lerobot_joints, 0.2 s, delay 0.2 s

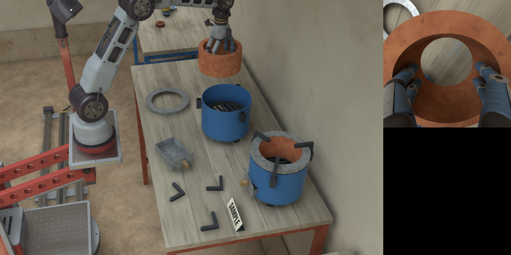R joints -19 28 78 0 73 -16, 878 197 222, 0 0 -100, 82 58 0, 111, tips 18 -64 148, 18 63 149, -18 63 148, -18 -64 148. Torso joints 358. Base. Camera 415 -1476 1205, 15 76 -63, 98 -20 -1
{"j1.pos": -18.8, "j2.pos": 28.4, "j3.pos": 78.1, "j4.pos": 0.2, "j5.pos": 73.3, "j6.pos": -16.4, "grip.pos": 88, "thumb_x.pos": 18.2, "thumb_y.pos": -64.0, "thumb_z.pos": 147.8, "index_x.pos": 18.4, "index_y.pos": 63.4, "index_z.pos": 148.7, "middle_x.pos": -18.4, "middle_y.pos": 63.3, "middle_z.pos": 148.5, "ring_x.pos": -18.4, "ring_y.pos": -63.9, "ring_z.pos": 148.0, "t1.pos": 358.0, "forward.pos": 0.0, "left.pos": 0.0, "turn_left.pos": 0.0}

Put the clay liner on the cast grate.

{"j1.pos": -11.5, "j2.pos": 22.7, "j3.pos": 80.9, "j4.pos": -0.1, "j5.pos": 76.2, "j6.pos": -27.9, "grip.pos": 100, "thumb_x.pos": 19.2, "thumb_y.pos": -82.0, "thumb_z.pos": 140.9, "index_x.pos": 18.4, "index_y.pos": 95.7, "index_z.pos": 132.5, "middle_x.pos": -18.4, "middle_y.pos": 96.5, "middle_z.pos": 132.2, "ring_x.pos": -18.4, "ring_y.pos": -98.0, "ring_z.pos": 130.1, "t1.pos": 358.2, "forward.pos": 0.0, "left.pos": 0.3, "turn_left.pos": 0.0}
